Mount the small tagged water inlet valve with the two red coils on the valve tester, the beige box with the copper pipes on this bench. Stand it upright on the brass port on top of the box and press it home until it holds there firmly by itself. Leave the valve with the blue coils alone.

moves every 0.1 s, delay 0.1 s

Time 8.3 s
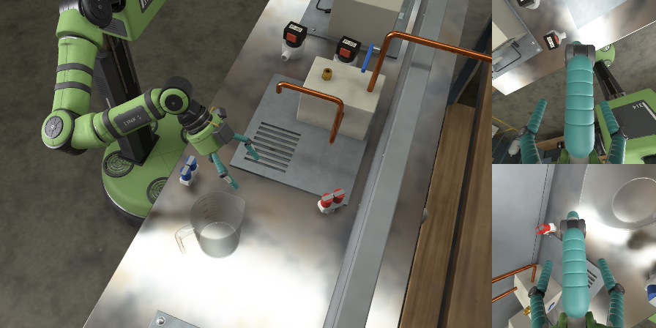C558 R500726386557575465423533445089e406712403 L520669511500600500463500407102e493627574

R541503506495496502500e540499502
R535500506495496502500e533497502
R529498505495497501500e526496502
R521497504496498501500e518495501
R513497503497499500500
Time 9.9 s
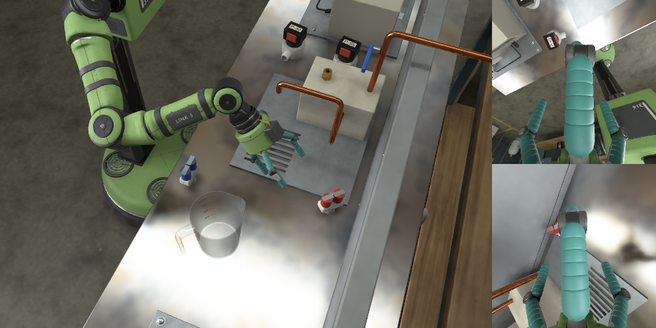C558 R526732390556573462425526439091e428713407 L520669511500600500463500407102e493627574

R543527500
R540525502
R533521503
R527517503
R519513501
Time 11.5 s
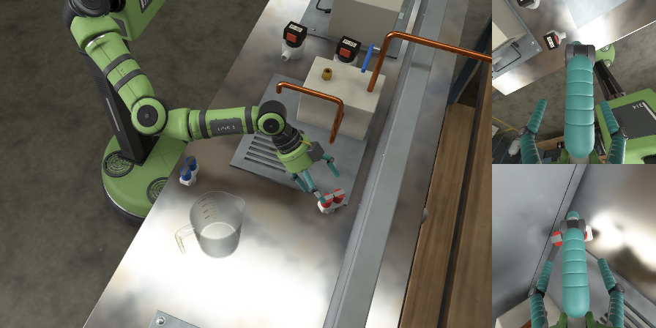C558 R549750387556573462425526439089e449716421 L520669511500600500463500407102e493627574

R513518491
R510513493
R507509495
R505505497
hold
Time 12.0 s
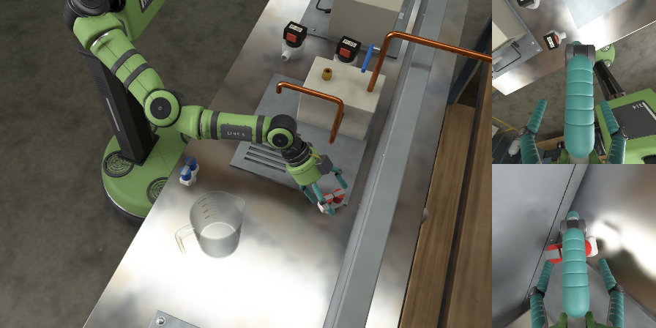C558 R554756384557573462425526439089e454715425 L520669511500600500463500407102e493627574

hold
hold
R500500500500500500460
R500500500500500500460
R500500500500500500460
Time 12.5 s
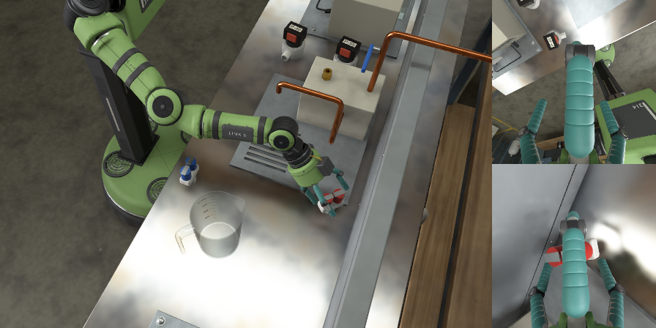C558 R554757384557573462425526439077e455715425 L520669511500600500463500407102e493627574

R500500500500500500460
R500500499500500500490
R500501499500500500490
R500500500500500500490
R500500500500500500460
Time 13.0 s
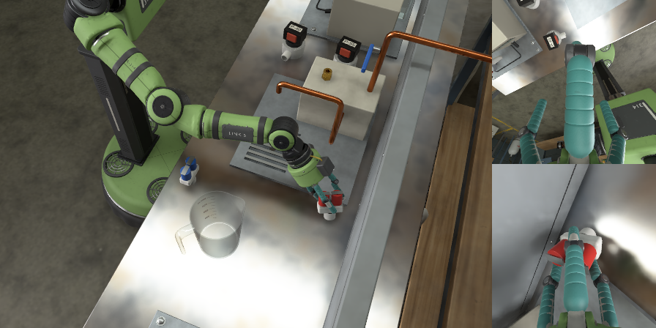C558 R554757384557573462425526439042e455714425 L520669511500600500463500407102e493627574

R500500500500500500490
R500500500500500500490
R500500500500500500490
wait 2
R499494501
R496487501
R487477504
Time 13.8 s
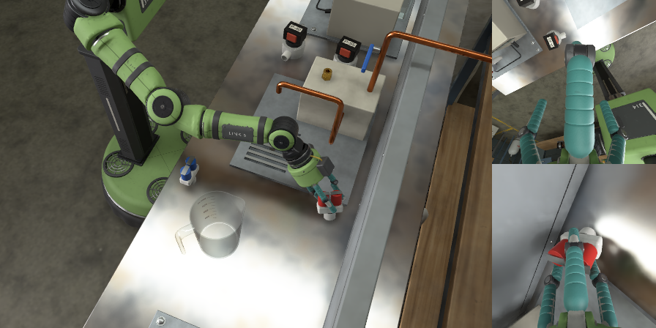C558 R554756384557573462425526439041e454715424 L520669511500600500463500407102e493627574

R475472508501499500500e470502476
R460471516503498501500
R449473524505496502500
R443478533506496503500
R442480539507495503500
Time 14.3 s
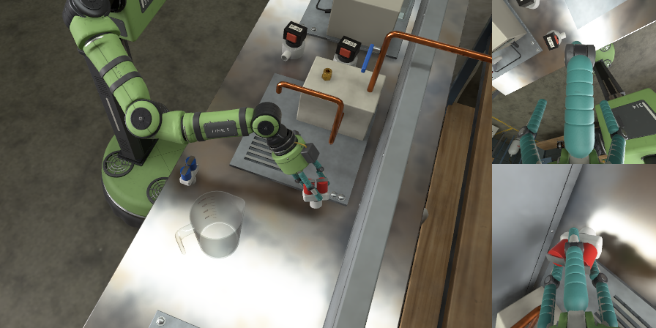C558 R540746390557575466427528438041e439717414 L520669511500600500463500407102e493627574

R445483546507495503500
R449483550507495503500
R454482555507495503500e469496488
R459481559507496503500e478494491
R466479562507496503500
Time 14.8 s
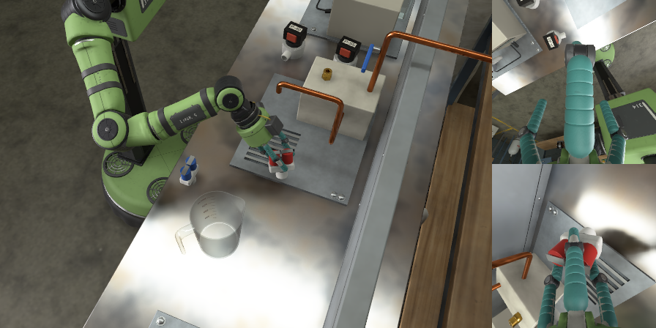C558 R520739409556579477430531436041e424717407 L520669511500600500463500407102e493627574

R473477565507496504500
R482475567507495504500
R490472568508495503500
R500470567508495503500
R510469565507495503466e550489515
